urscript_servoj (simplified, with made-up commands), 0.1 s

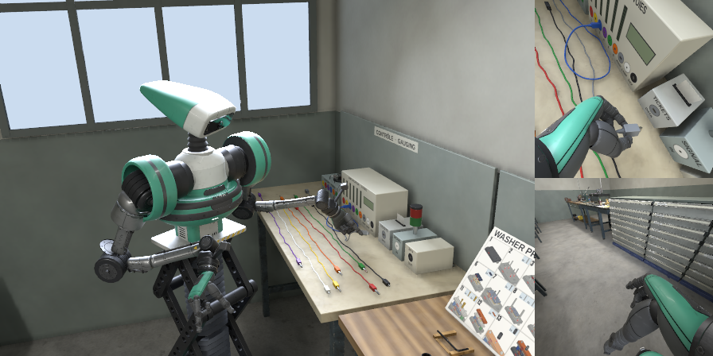R joints -29 18 -36 140 -56 -100 129, 277 -196 91, 60 0 -80, -1 -100 -1, 72, tips 15 -12 123, 15 106 124, 6 43 74, -10 40 66, -22 39 60. L joints -33 12 43 123 7 -69 129, 260 585 74, 77 19 -61, 54 -71 46, 6, tips 13 -31 124, 16 -59 126, 6 -45 63, -10 -42 56, -22 -42 51. Torso joints 362. Base. Camera 1170 -859 850, -67 68 -30, 72 69 -5
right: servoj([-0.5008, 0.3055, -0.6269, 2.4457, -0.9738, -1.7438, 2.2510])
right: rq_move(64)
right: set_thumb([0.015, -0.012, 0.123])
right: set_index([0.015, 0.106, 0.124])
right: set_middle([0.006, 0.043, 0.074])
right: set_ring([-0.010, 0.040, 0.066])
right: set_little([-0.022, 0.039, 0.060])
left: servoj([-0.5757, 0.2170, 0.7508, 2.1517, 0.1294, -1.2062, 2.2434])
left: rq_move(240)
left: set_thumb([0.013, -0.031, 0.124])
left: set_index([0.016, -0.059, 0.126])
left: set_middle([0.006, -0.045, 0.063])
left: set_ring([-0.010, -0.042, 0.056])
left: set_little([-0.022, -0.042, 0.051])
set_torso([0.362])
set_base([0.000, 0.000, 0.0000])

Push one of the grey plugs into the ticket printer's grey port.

right: rq_move(65)
right: set_index([0.016, 0.106, 0.124])
right: set_little([-0.021, 0.039, 0.060])
left: servoj([-0.6017, 0.2210, 0.8057, 2.1527, 0.2854, -1.1745, 2.3123])
left: rq_move(255)
left: set_thumb([0.017, -0.050, 0.118])
left: set_index([0.019, -0.040, 0.118])
left: set_ring([-0.010, -0.042, 0.057])
left: set_little([-0.021, -0.041, 0.051])
set_base([0.000, 0.000, -0.0001])
